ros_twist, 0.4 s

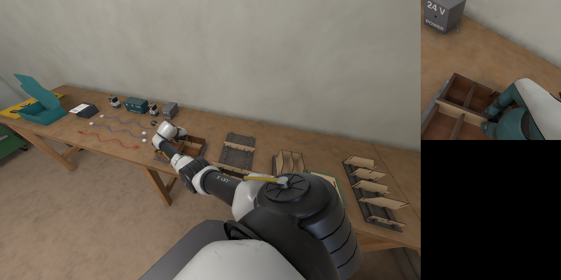R 650 -310 56, 15 7 -99, 39 -92 -1, 0, tips 16 39 125, 23 52 126, 6 54 125, -10 43 56, -22 42 51. Base. Head -42 46. Camera 52 -56 704, 52 -46 -72, -66 -75 0

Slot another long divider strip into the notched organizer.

twist: {linear: {x: -0.003, y: 0.000, z: -0.030}, angular: {x: 0.00, y: 0.00, z: 0.00}}
gripper: {position: 0.000}
thumb: {thumb_x: -0.002, thumb_y: 0.000, thumb_z: 0.000}
index: {index_x: 0.000, index_y: 0.000, index_z: 0.000}
middle: {middle_x: 0.000, middle_y: 0.000, middle_z: 0.000}
ring: {ring_x: 0.000, ring_y: 0.000, ring_z: 0.000}
little: {little_x: 0.000, little_y: 0.000, little_z: 0.000}
cmd_vel: {linear: {x: 0.000, y: 0.000}, angular: {z: 0.000}}
head: {pan: 0.00, tilt: 0.00}
